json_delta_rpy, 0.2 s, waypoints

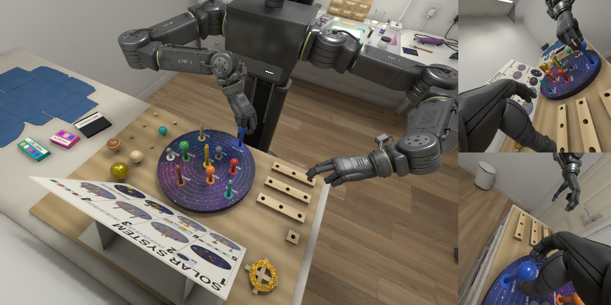R 351 62 979, 0 0 -100, 37 93 0, 42, tips 13 12 105, 20 67 105, 5 67 105, -8 34 55, -18 33 48. L 456 337 1010, 14 -29 -95, -42 85 -33, 74, tips 13 4 104, 20 -82 105, 5 -83 105, -9 -34 56, -18 -33 49. Base. Camera 847 221 1488, -57 -23 -79, -45 89 6

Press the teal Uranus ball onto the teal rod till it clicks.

{"right": {"position": {"x": 2.2, "y": -9.1, "z": 37.3}, "rotation": {"roll": -0.1, "pitch": 0.1, "yaw": -1.0}, "grip": 0.52, "thumb": {"thumb_x": 0.3, "thumb_y": 0.4, "thumb_z": 0.0}, "index": {"index_x": 0.5, "index_y": 0.5, "index_z": 0.0}, "middle": {"middle_x": 0.0, "middle_y": 0.4, "middle_z": 0.0}, "ring": {"ring_x": 0.0, "ring_y": 0.1, "ring_z": -0.3}, "little": {"little_x": 0.1, "little_y": 0.0, "little_z": 1.5}}, "left": {"position": {"x": -0.1, "y": 0.0, "z": -0.1}, "thumb": {"thumb_x": 0.0, "thumb_y": 0.1, "thumb_z": 0.0}, "index": {"index_x": 0.5, "index_y": -0.2, "index_z": 0.1}, "middle": {"middle_x": -0.1, "middle_y": -0.9, "middle_z": 0.0}, "ring": {"ring_x": -0.1, "ring_y": -0.1, "ring_z": -0.9}, "little": {"little_x": 0.3, "little_y": 0.0, "little_z": 0.0}}, "base": {"forward": 0.2, "left": 0.0, "turn_left": 0.0}}
